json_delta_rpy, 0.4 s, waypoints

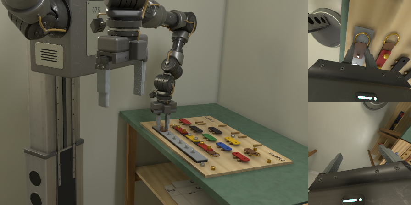R 485 -407 425, 0 0 -100, 0 100 0, 110. L 100 460 36, 0 0 -100, 57 82 0, 31. Base. Camera 941 -1050 627, -49 83 -27, 85 52 5

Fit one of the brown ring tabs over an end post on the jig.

{"right": {"position": {"x": 0.2, "y": 0.3, "z": 0.0}}, "left": {"position": {"x": 0.1, "y": 0.3, "z": 2.4}, "rotation": {"roll": -0.1, "pitch": 0.0, "yaw": 0.0}, "grip": 0.42}}
